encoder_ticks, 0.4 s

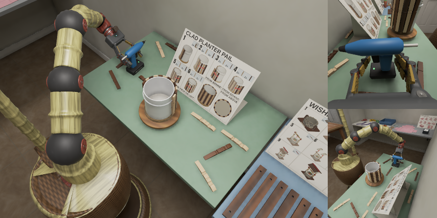R joints -45 56 5 67 -43 97 -37, 589 296 82, 8 -87 -49, -100 -9 0, 80. Torso joints 123. Base. Camera 23 -472 1001, 40 38 -83, 69 -72 0
1536,2685,2109,2813,1564,3151,1627,80,123,0,0,2048

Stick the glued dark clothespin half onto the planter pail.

1530,2690,2104,2801,1567,3162,1623,80,123,0,0,2048
